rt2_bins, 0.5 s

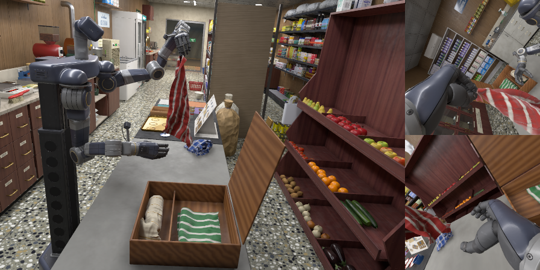R 434 -163 240, 26 94 -24, 96 -27 -2, 70, tips 15 4 124, 21 89 125, 4 89 125, -13 90 122, -27 91 108. L 510 121 648, 27 -47 -84, 23 88 -42, 0, tips 12 -41 124, 20 -50 126, 5 -48 126, -12 -47 121, -28 -49 109. Base. Camera 584 -1406 745, 4 94 -33, 100 -2 8

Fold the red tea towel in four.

0 123 176 135 146 137 109 68 128 128 128 128 128 128 128 128 128 128 128 128 128 128 128 128 128 128 128 128 128 255 128 128 128 128 128 128 128 128 128 128 128 128 128 128 128 128 128 128
